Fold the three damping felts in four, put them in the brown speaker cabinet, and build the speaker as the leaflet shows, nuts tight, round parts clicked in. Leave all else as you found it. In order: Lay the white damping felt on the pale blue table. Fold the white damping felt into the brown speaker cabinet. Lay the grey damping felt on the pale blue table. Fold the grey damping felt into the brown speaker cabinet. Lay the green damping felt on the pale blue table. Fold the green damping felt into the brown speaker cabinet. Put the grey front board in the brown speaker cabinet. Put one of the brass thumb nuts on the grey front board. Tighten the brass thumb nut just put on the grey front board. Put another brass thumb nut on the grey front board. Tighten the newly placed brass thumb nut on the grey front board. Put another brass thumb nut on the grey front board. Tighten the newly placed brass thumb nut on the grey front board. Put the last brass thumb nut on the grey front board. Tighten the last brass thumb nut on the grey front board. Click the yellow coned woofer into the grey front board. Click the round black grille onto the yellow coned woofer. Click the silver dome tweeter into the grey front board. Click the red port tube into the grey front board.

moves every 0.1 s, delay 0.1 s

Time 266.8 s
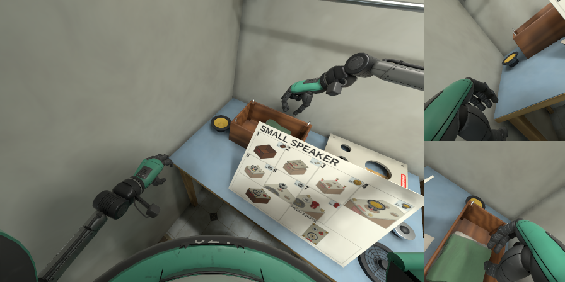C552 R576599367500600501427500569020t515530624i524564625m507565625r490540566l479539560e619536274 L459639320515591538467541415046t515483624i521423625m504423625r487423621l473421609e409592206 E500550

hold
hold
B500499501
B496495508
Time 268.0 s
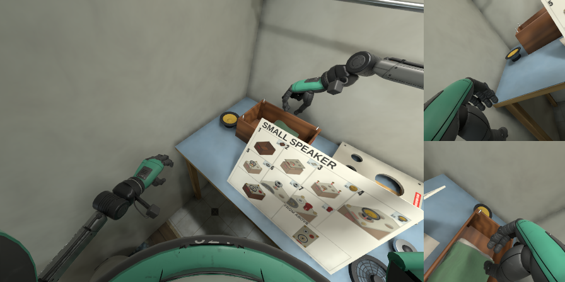C552 R576599367500600500428500569020t515530624i524564625m507565625r490540566l479539560e618536274 L459638320514591539466541415046t515483624i521423625m504423625r487423621l473421609e408592206 E500550

hold
hold
hold
hold
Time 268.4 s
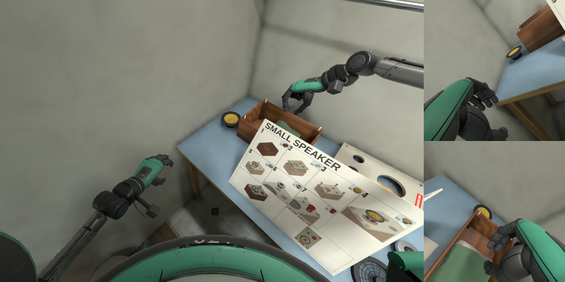C553 R577599366500600500428501569020t515530624i524564625m507565625r490540566l479539560e619536273 L459639320515591538467541415046t515483624i521423625m504423625r487423621l473421609e410592204 E500550

R498500499
hold
hold
hold
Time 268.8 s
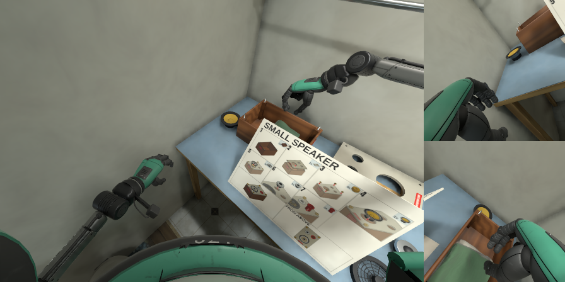C553 R576599366500600500428500569020t515530624i524564625m507565625r490540566l479539560e619536273 L459639320515591538467541415046t515483624i521423625m504423625r487423621l473421609e409592204 E500550

R506499496500501500500t500496500i499503500m500503500
R514499492500502500500t500491500i499509500m500509500
R526498488500504500500t500486500i500514500m500514500
R535498484500506500500t500483500i500517500m500516500
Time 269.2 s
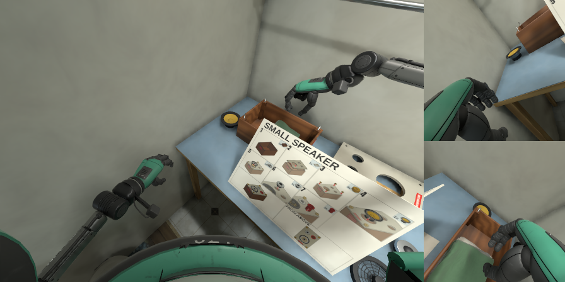C553 R580599365500600500429500571032t515524624i523570625m507571625r490540566l479539560e620536271 L459639320515591538467541415046t515483624i521423625m504423625r487423621l473421609e409592204 E500550

R542497482500507500500t500482500i500517500m500517500
R545497481500507500500t500482500i500517500m500517500
R546497481500506500500
R546497481500507500500
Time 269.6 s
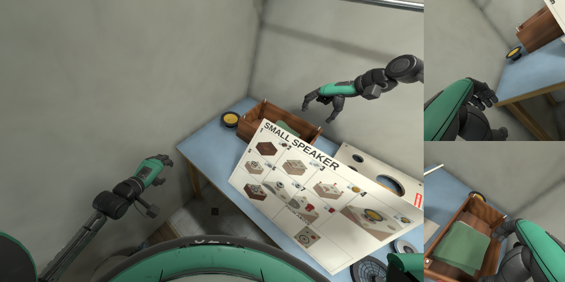C553 R598598358500600500437500577076t515502625i524593625m507593626r490540566l479539560e625536261 L459639320515591538467541415046t515483624i521423625m504423625r487423621l473421609e409592205 E500550

R546498481500507500500
R545500480500507500500
R544504480500505499500
R543508480500505499500
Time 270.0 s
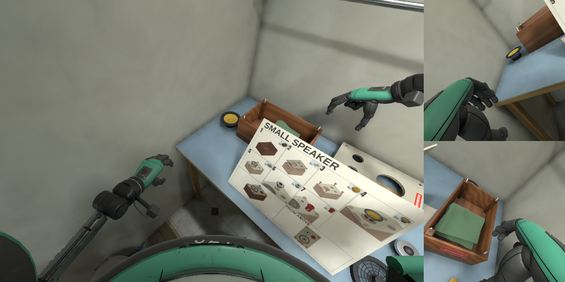C553 R618597351500600501444499583083t515498624i524596625m507596626r490540566l479539560e628536250 L459639320515591538467541415046t515483624i521423625m504423625r487423621l473421609e409592205 E500550

R543512479500504500500
R543514478500504500500
R542515478499504500500
R541515479499504500500
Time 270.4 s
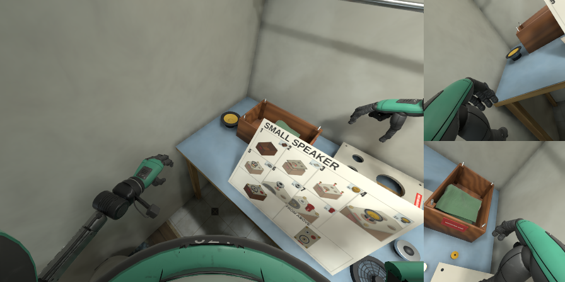C553 R637602343500600501449499586083t515498624i524596625m507596626r490540566l479539560e630537244 L459639320515591538467541415046t515483624i521423625m504423625r487423621l473421609e409592205 E500550

R542516479500504500500
R542515479500503499500
R540515479500503499500
R536513480500503500500
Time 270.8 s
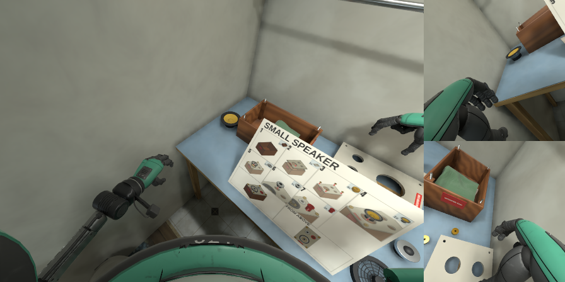C553 R655608335500600500454500589083t515498624i524596625m507596626r490540566l479539560e630537243 L459639320515591538467541415046t515483624i521423625m504423625r487423621l473421609e409592205 E500550

R527510484500503500500
R517506490
R507503494500501499500
hold
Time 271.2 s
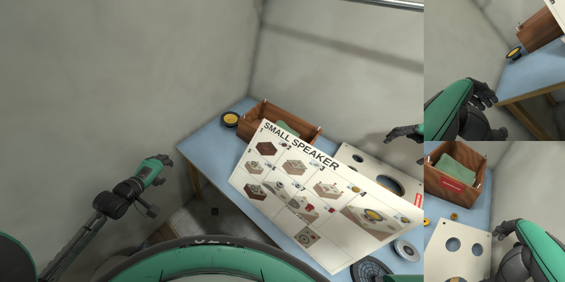C553 R665612330499600500457499590083t515498624i524596625m507596626r490540566l479539560e629539246 L459639320515591538467541415046t515483624i521423625m504423625r487423621l473421609e409592205 E500550

hold
hold
R498499499
hold
R498502499 L499503499
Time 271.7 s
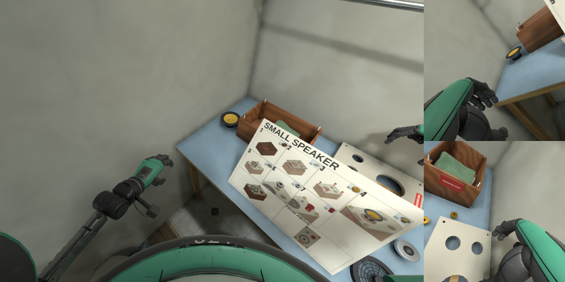C553 R666612330500600500457500590083t515498624i524596625m507596626r490540566l479539560e629539246 L459639320515591538467541415046t515483624i521423625m504423625r487423621l473421609e409592205 E500550

R497509499e499513506 L499509499e504510500
R497517498e499523505 L499518499e503518501
R498526497499500500500e499530506 L498527499e503524501
R499527499e499530507 L499528499e503524501
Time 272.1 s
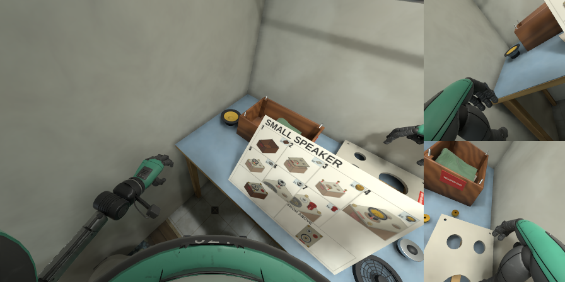C553 R666613329500600500457500590083t515498624i524596625m507596626r490540566l479539560e629538245 L459640319515591538467541415046t515483624i521423625m504423625r487423621l473421609e409590204 E500550

R498525499e499528507 L499526499500500500500e504524501
R498522498e500526505 L499524499e504524501
R498520498e500526504 L499523499e504524501
R498521498e500526505 L499523499e504523500
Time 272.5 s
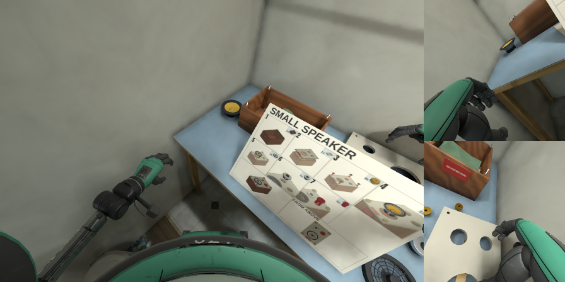C555 R666614326500600500457500590083t515498624i524596625m507596626r490540566l479539560e630538243 L459640316514591538467541415046t515483624i521423625m504423625r487423621l473421609e409588202 E500550

R498519498e500523505 L499520500e504522500
R499512499e500519503 L499514500e503520500
Re500513502 Le502514499
L499501499
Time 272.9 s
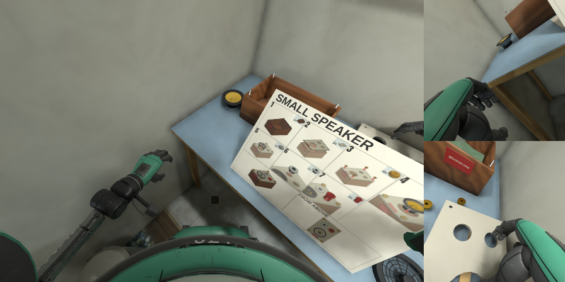C557 R666611322500600500457500590083t515498624i524596625m507596626r490540566l479539560e630535239 L459637312514591538467541415046t515483624i521423625m504423625r487423621l473421609e408586198 E500550

hold
hold
hold
R498504500
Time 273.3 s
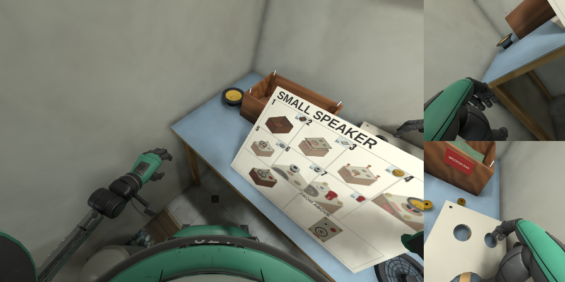C557 R666610322500600500457500590083t515498624i524596625m507596626r490540566l479539560e630535239 L460636312514591538467541415046t515483624i521423625m504423625r487423621l473421609e408587198 E500550

R499507501500499500500
R500511503501498500500
R500515504501497500500
R501518505500497499500
